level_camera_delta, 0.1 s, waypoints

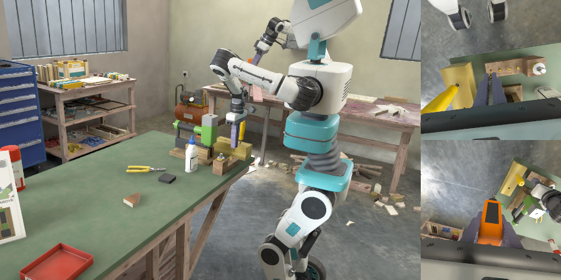R 212 263 1734, -40 91 13, -32 0 -95, 42. L 146 581 1517, 0 100 0, -52 0 -85, 7. Base. Camera 1429, 2 35 94, 100 -5 0

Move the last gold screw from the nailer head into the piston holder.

R500499499500501500490 L500513499501500500498 B500500500
